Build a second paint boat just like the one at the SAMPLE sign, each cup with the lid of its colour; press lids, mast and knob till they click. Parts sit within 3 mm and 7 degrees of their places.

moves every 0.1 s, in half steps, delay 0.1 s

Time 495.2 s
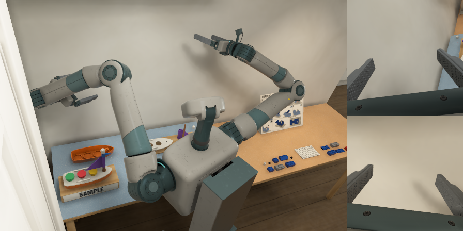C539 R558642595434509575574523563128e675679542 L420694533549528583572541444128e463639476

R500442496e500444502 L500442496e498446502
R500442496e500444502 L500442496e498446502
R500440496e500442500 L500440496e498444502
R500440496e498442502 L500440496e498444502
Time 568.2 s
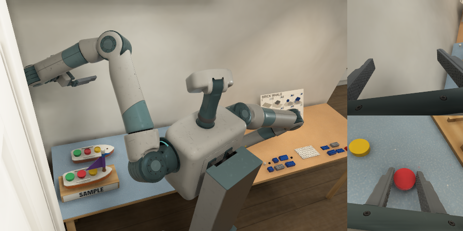C539 R574823538427568504505500600044e683717528 L420670533549528583572541444128e463614476

R368458495500494500500e464592493
R354470494500492502500e446616498
R350478495500492502500
R348482495500490502500
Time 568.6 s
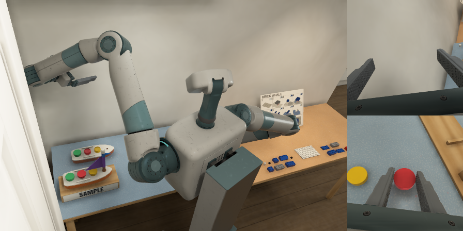C539 R555817538427568502502500600044e677733526 L420670533549528583572541444128e463614476

R348484495500492500500
R348482495500492500500
R348482495500492500500
R348482495500492500500e364612520
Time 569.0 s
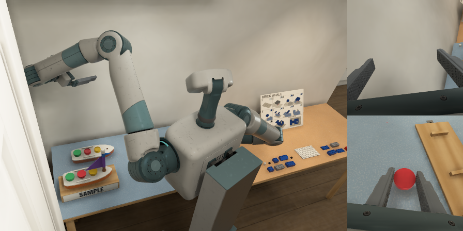C539 R531815538426568498498500600044e661754526 L420670533549528583572541444128e463614476

R346484495500492500500e356600524
R346484495500492500500e348590525
R346482495500492500500e344578523
R348484495502492500500e342566523
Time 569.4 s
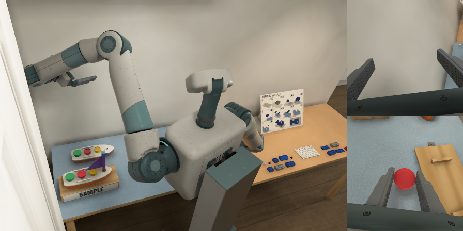C539 R510813537426567495494501600044e644766529 L420670533549528583572541444128e463614476

R348482495502494500500
R348484495502494500500
R348482495500494500500
R348482495500492500500e339516531
